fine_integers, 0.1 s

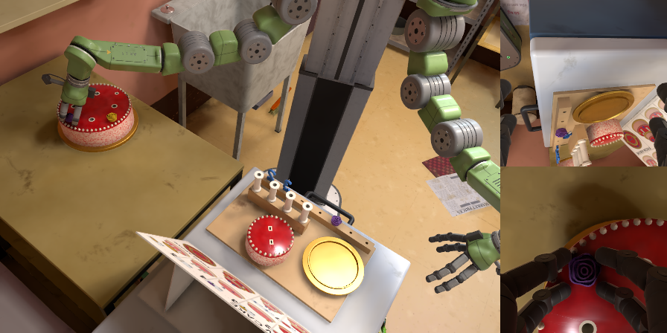R 410 -785 104, 10 -36 -93, -93 -36 3, 21, tips 19 -18 147, 18 18 147, -18 19 147, -18 -21 146. L 577 344 115, 10 -58 -81, 95 -19 25, 126, tips 19 74 146, 18 -74 146, -18 -74 146, -18 74 146. Base. Camera 1152 -87 990, -63 -9 -77, -26 96 10
41006,-78550,10411,23701,-16188,4276,2058,1855,-1812,14653,1842,1846,14654,-1842,1913,14651,-1842,-2052,14575,57674,34413,11497,20400,15516,-3838,12610,1864,7439,14630,1842,-7373,14641,-1842,-7413,14634,-1842,7425,14631,0,0,0

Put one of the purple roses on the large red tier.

41164,-78342,11775,23690,-16184,4276,1969,1858,-1783,14657,1842,1781,14658,-1842,1824,14651,-1842,-2352,14775,57713,34396,11469,20389,15511,-3853,12610,1863,7477,14639,1842,-7365,14647,-1842,-7357,14616,-1842,7367,14614,8,16,4
